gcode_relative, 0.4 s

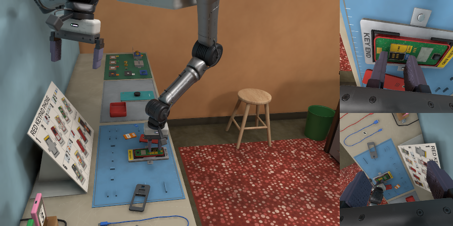R 527 168 517, 19 -3 -98, 52 -84 13, 94. L 163 119 39, 0 -9 -100, 70 -71 7, 30. Base. Camera 981 804 771, -71 -53 -48, -61 80 2

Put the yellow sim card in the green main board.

T2 G91 G1 X0.3 Y0.3 Z10.7 A0.0 B0.0 C0.0 S36.4
